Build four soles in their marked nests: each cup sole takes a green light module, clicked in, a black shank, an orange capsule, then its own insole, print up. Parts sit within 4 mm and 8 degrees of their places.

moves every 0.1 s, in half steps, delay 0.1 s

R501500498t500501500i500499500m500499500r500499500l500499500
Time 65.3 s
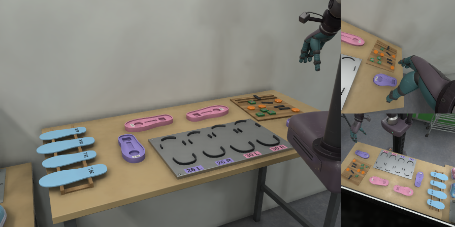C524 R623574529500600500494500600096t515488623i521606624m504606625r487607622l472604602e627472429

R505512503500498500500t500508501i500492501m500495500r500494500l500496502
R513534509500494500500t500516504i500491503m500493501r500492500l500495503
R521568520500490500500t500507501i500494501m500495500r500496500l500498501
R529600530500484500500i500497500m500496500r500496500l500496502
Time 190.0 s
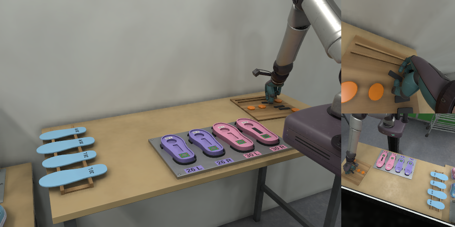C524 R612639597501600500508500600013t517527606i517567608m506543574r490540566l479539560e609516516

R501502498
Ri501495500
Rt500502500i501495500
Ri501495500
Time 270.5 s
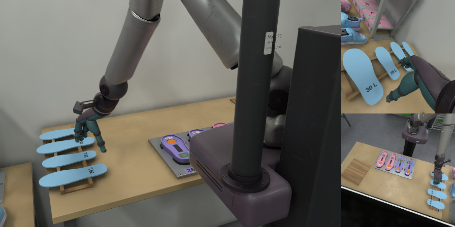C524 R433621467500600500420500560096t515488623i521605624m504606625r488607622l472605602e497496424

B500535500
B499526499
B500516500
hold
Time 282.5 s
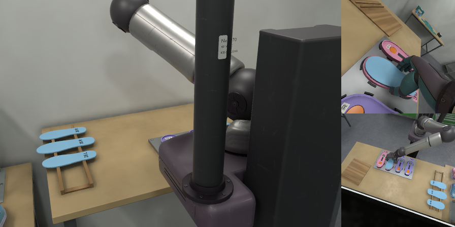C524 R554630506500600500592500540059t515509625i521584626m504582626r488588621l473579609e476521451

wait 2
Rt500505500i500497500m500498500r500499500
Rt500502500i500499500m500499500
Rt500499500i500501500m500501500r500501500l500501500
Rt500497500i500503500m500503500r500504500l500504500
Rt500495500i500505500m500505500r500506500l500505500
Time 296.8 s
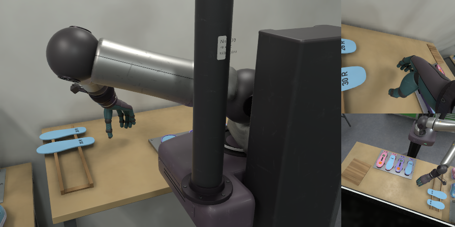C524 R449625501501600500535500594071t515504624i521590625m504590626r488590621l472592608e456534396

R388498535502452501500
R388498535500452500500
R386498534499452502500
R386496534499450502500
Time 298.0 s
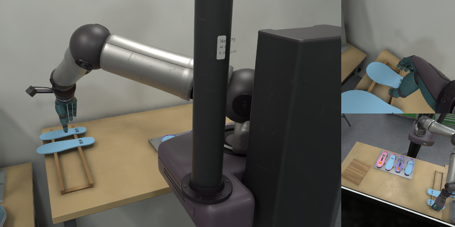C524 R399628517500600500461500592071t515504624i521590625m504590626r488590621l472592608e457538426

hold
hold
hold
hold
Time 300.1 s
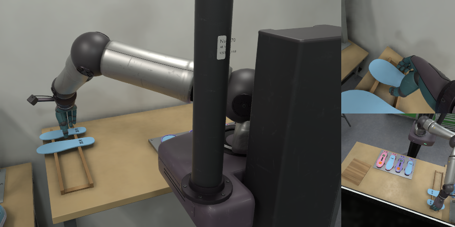C524 R398634517500600500460500591062t515509624i521585625m504585626r488587621l474585610e457542427

Rt500505500i500495500m500495500r500495501l499502499
Rt500504500i500495500m500495500r500495500l499503498
Rt500499500i499500500m500495500r500495500l499503498
Ri500501500m500495500r500495500l499503498
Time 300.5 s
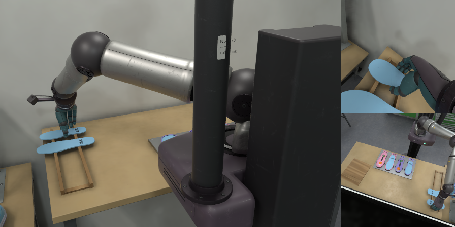C524 R398634517500600501460500591054t515511624i521581625m504580625r488584621l473582611e457542427

Rt500504500i500498500m500501500r500492500l499495498
Rt500510500i500495500m500501500r500493500
R504488497r500496500
R506466497m500497499l500499499e502482492
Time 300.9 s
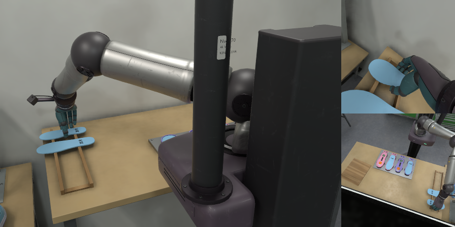C524 R398634517500600501460500591053t515512625i521581626m504580625r487578621l473577609e457542427

R528446495499508502500i500495499m500496499e504462475
R568438489499522502500
R607450483500538500500t500508499m500497500
R631468478500546500500t500507499i500496500m500498500r500497500
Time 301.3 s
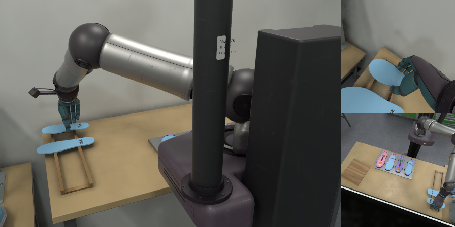C524 R404627516500600500465500594052t515512625i521581625m504579625r488577621l473576609e457537424

R641484479500550500500
R646492479500550500500
R648496478500550500500
R648498478500550500500r500501500
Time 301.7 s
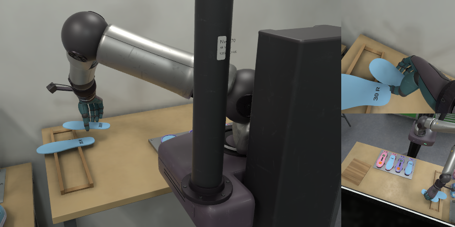C524 R426625512500600500492500600053t515513624i521581625m504579625r487575622l473576609e458530414

R649500477501550498500e497502451
R648498478501552498500e496508457
R648498478499552497500e497508464
R647498477498552499500e498506474
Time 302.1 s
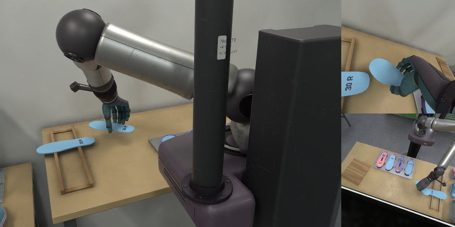C524 R449625509500600500520500598053t515513624i521581625m504579625r487576621l473576609e458528406

R648500478498550499500e498508483
R647498477500550500500
R647498477501550498500
R648498476500550500500
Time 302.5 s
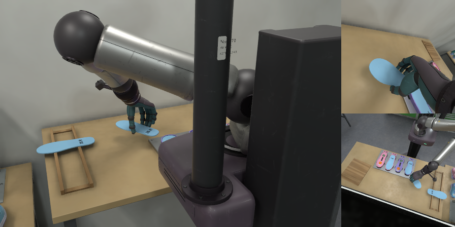C524 R473624505500600500546500589053t515513624i521581625m504579625r487576621l473576609e458529403

R647498477500550500500
R648498478500550500500
R647500477501550498500
R647500477501550498500
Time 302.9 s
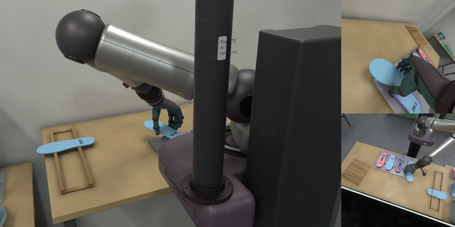C524 R496624501499600500569500572053t515513624i521581625m504579625r487576621l473576609e458528405

R645500476498550499500e498512554
R644500478498548499500
R630504480498544499500
R603508483500534500500
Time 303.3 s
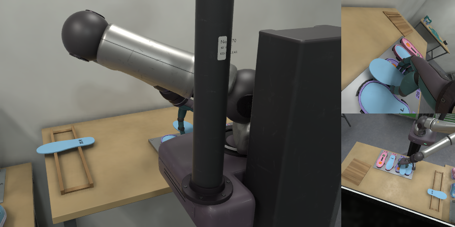C524 R519625498500600500586500551053t515513624i521581625m504579625r487576621l473576609e458529413

R568512487500522500500
R538514493
R515512497
hold
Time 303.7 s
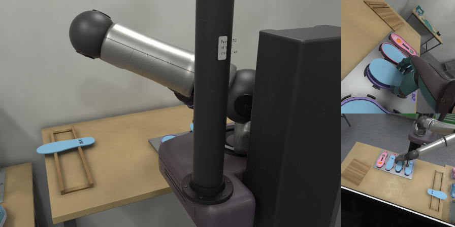C524 R530627496500600500592500540053t515513624i521581625m504579625r487576621l473576609e459530422

hold
R503500499
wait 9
R502500496
R501500494500502500500
R502500492t501507500r500499500
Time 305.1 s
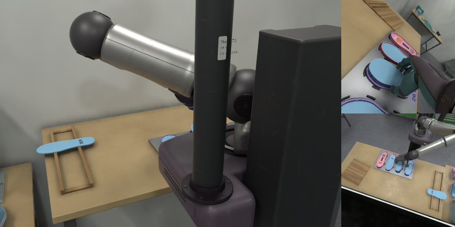C524 R530627496500600500592500539053t515513624i521581625m504579625r487576621l473576609e459531423

R502502492
R503506495
R502510496
R504510497
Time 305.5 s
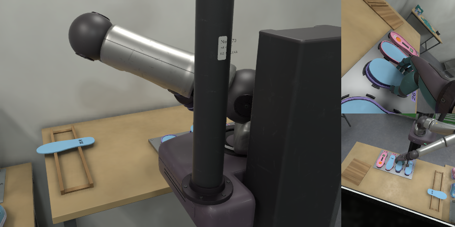C524 R530628495500600500592500539053t515513625i521581625m504579625r487575622l473576609e459531422

R503508499
hold
hold
hold
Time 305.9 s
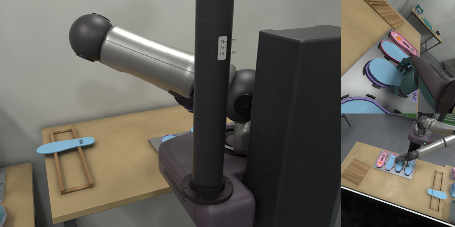C524 R530629495500600500592500539053t515513625i521581625m504579625r487575622l473576609e459532422

hold
hold
R501498498500498500500
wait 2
R502500496502498501500
hold
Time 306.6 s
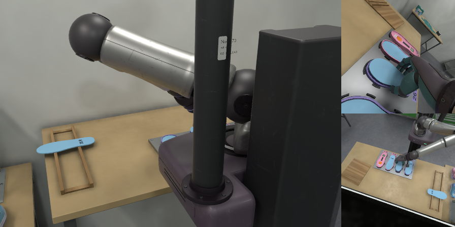C524 R530629495500600500592500539053t515513625i521581625m504579625r487575622l473576609e459532422

hold
R503500499500500500500
hold
hold
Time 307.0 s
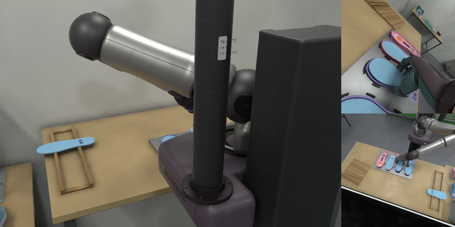C524 R530629494500600500592500540053t515513625i521581625m504579625r487575622l473576609e459531422

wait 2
Rt500505499i500497500
Rt500502500i500499500m500499500
Rt500499500i500501500m500501500r500501500l500501500
Rt500497500i500503500m500503500r500504500l500504500
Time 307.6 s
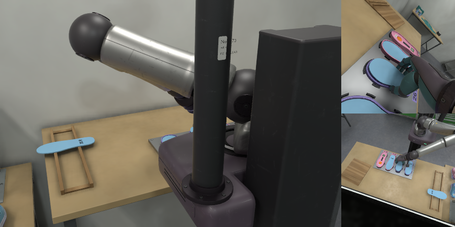C524 R530629495500600500592500540053t515512624i521581625m504579625r487575622l473576609e459531422

Rt500495500i500505500m500506500r500506500l500506500
Rt500495500i500505500m500506500r500511500l500511500
Rt500497500i500502500
hold
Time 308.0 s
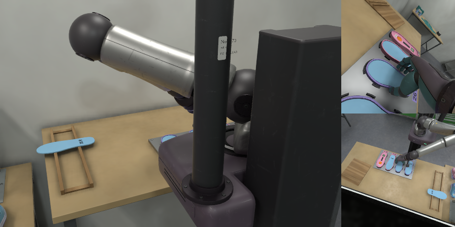C524 R530629494500600500592500540063t515507625i521586625m504585626r487582622l473584609e459531422

R500496500t500495500i500505500m500506500r500507500l500504499
R491484500500498500500t500494500i500506500m500507500r500507500l500505499
R475470500500494500500l500505498
R442468498500480500500
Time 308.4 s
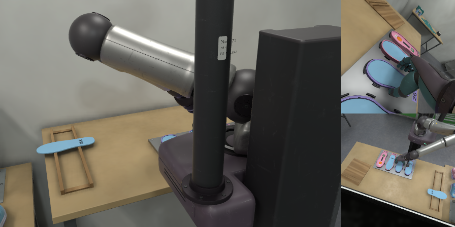C524 R529629495500600500592500540073t515503625i521591625m504591626r487592622l472593608e459531422

R409474496500466500500
R384486496500456500500e498488412
R374494497500452500500e499492415
R369498497499452502500e503494424
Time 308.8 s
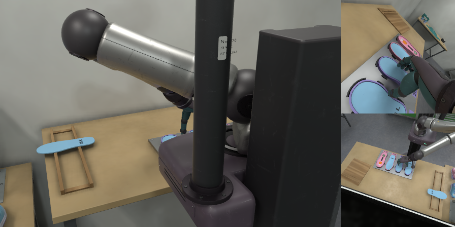C524 R517625494501600500585500553077t515501625i521593625m504593625r487594622l473592608e458528410

R369500497499452502500
R369500497499450502500
R369498497502450501500
R369498497502450501500
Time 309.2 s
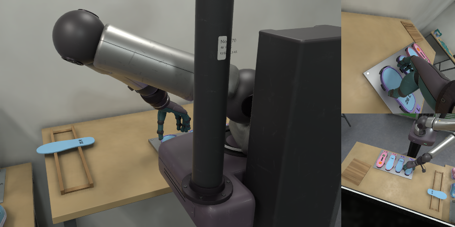C524 R496625494500600500567500574077t515501625i521593625m504593625r487594622l473592608e459528399

R369498497502452501500
R369500497499450502500
R369500497499450502500
R369498497499450502500
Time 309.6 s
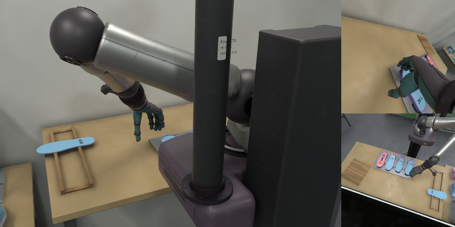C524 R474625494501600500545500589077t515501625i521593625m504593625r487594622l473592608e460526393

R369498497500452500500
R369498497500452500500e500496504
R371498498502452501500e500496513
R372498496501450503500e500494521
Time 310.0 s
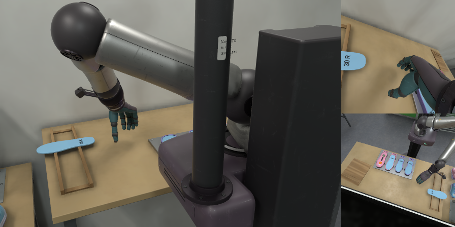C524 R453625494501600500519500598077t515501625i521593625m504593625r487594622l473592608e461524393

R372498496501450503500e500492530
R370498495499450502500e499494536
R371498498499452502500
R372502496499452502500
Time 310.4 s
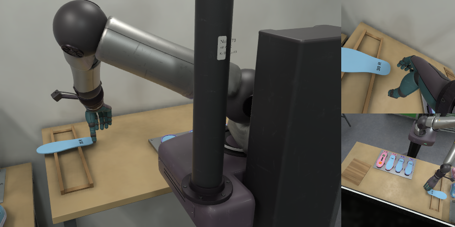C524 R432625494501600500491500600077t515501625i521593625m504593625r487594622l473592608e461523397

R380506498501454503500
R408518498501462503500
R442526498502472501500
R474528497
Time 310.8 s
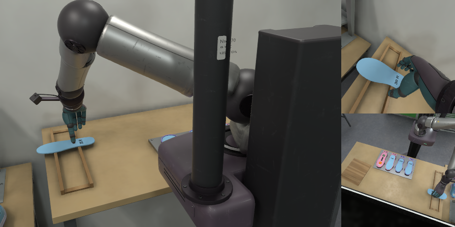C524 R412626494500600500466500594077t515501625i521593625m504593625r487594622l473592608e460524405

R492522498
hold
hold
hold
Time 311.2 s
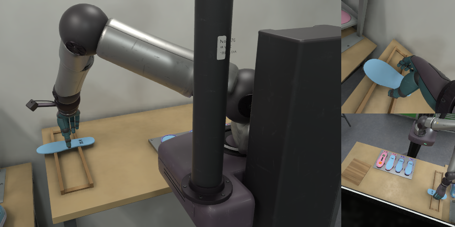C524 R408630494500600500460500591077t515501625i521593625m504593625r487594622l473592608e459526409

hold
R503506499
R504512497
R504520497
R504522497
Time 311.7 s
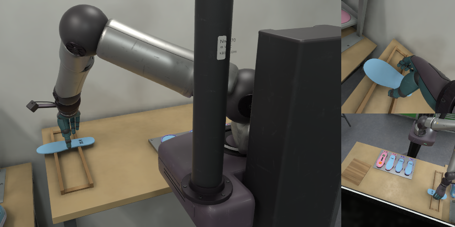C524 R408631494500600500460500591077t515501625i521593625m504593625r487594622l473592608e459526409

R503518499
R501512498
hold
hold
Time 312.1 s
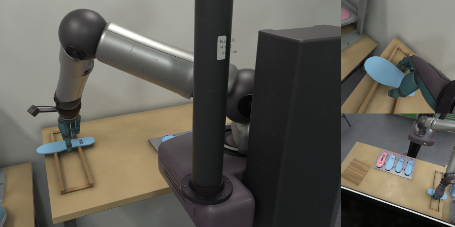C524 R408634494500600500460500592077t515501625i521593625m504593625r487594621l473592608e458528409

R503502499
R503502499t500504500i500495500m500495500r500495500l499494501
Rr500494500l499494501
Rt500504500i500495500m500495500l499496500
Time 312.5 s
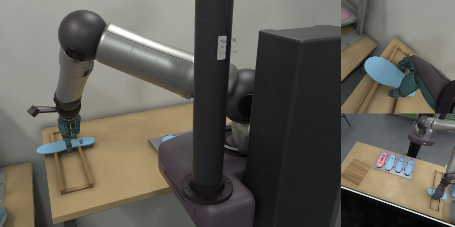C524 R408634494500600501460499592075t515501625i521591625m504592625r487593621l473589609e458529409

Rt500504500i500495500m500495500r500494500l499501499
Rt500504500i500495500m500495500r500494501l499503498
Rt500504500i500495500m500495500r500494501l499504498
Rt500504500i500495500m500495500r500494500l499508498
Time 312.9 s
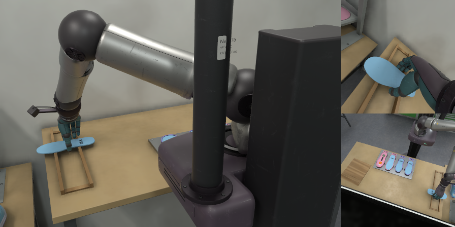C524 R408635494500600501460499591063t515507625i521584625m504585625r487589621l473582611e458528409

Rt500499500i499500500m500495500
Ri500501500m500495500r501495500
Rt500503500i500499500m500500499r501491501
Rt500509500i500496500
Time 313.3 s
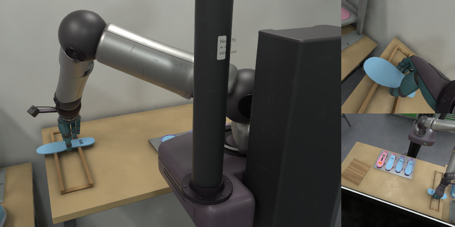C524 R408635494500600501460499591061t515506624i521583625m504580626r487586621l472590609e458528409

Rt500510500m500500499r500494500
R505500496i500496500m500497500r500497500
R505478496i500495500m500496500
R513454498497502501500
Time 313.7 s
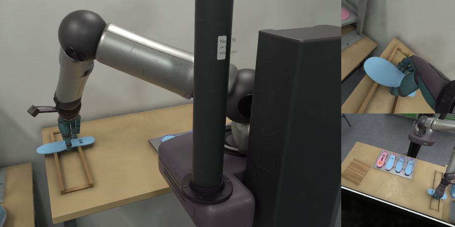C524 R408634494500600501460499591059t515508625i521583625m504581625r488580622l472590609e458528409

R547438505497512501500r500499500
R589442512499524502500t500507500r500502500
R625462518500534500500
R642478520500538500500i500496500m500498500r500499500
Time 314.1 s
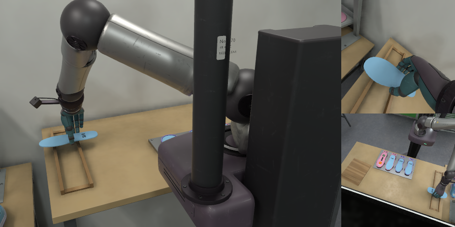C524 R414627494500600500464500593059t515508625i521583626m504581625r488580622l472590609e461522408

R649490520498540499500
R651496521500540500500
R652498521500540500500
R652498521501540498500
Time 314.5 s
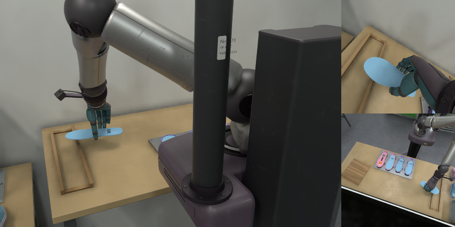C524 R436625497499600500485500599059t515508625i521583626m504581626r488580622l472590609e464516406

R651498521500540500500
R651498521501538498500
R651498521500538500500
R651500521498538499500
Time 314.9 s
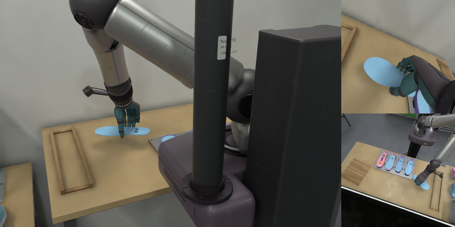C524 R460624501499600500507500600059t515508625i521583626m504581626r488580622l472590609e466512409

R651500521498540499500
R651500521498540499500
R651498521501540498500
R651498521501540498500
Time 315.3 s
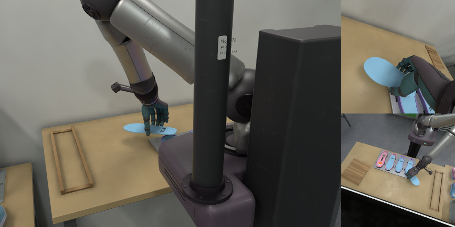C524 R484625504500600500529501596059t515508625i521583626m504581626r488580622l472590609e469509417

R651498521501540498500
R651498521500538500500
R651498521500538500500
R651500521500538500500
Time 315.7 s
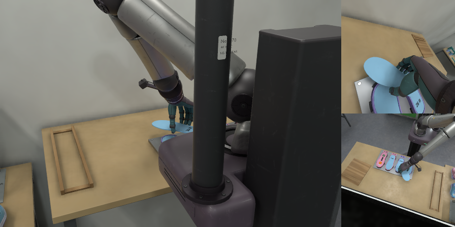C524 R508624508500600500549500587059t515508625i521583626m504581626r488580622l472590609e473508428

R651500519500540500500
R651500519500540500500
R651498521500540500500
R651498521501538498500
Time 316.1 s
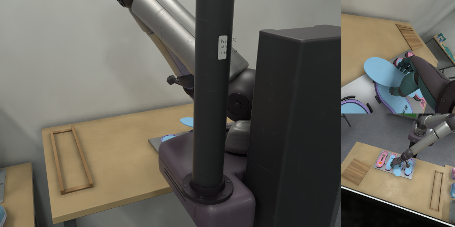C524 R532625511500600500567500574059t515508625i521583626m504581626r488580622l472590609e481506443

R651498521501538498500e546524582
R651500521501538498500
R649500520500540500500
R643502518500538500500
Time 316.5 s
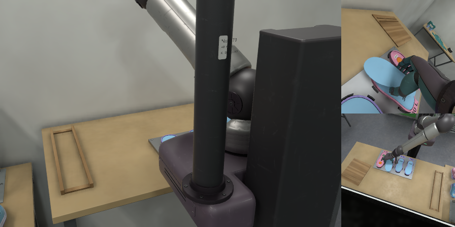C524 R556625514500600500581500558059t515508625i521583626m504581626r488580622l472590609e490509456

R619506515500532500500
R590512510500522500500
R553514506500514500500
R526514503
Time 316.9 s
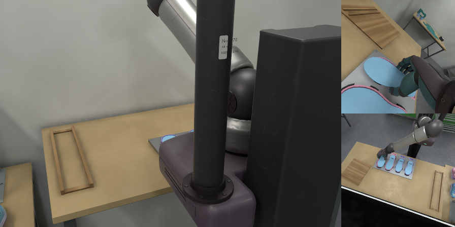C524 R576625517500600500591500542059t515508625i521583626m504581626r488580622l472590609e497515468

R509510500
R503504499501500498500
hold
hold
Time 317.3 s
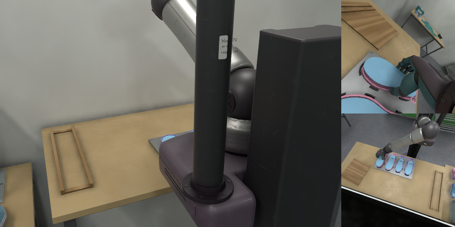C524 R580627518500600499592500540059t515508625i521583626m504581626r488580622l472590609e499517470

hold
R501500498
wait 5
R501498498
hold
hold
hold
hold
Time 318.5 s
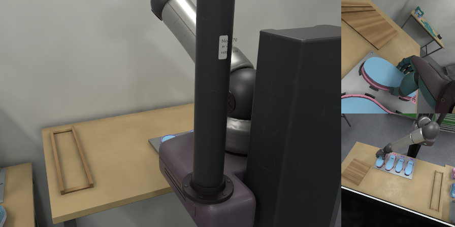C524 R580627518500600500592500540059t515508625i521583626m504581626r488580622l472590609e499517470

R499500497
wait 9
R502500496
R503500495
R504500493
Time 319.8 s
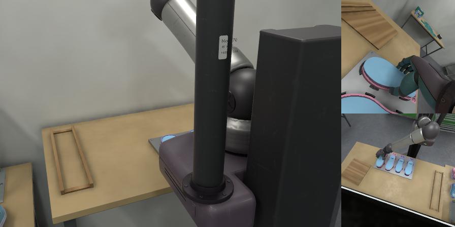C524 R579628517500600500592500540059t515508625i521583626m504581626r488580622l472590609e499517470

R504502493
R501506494
R500510496
R500510496
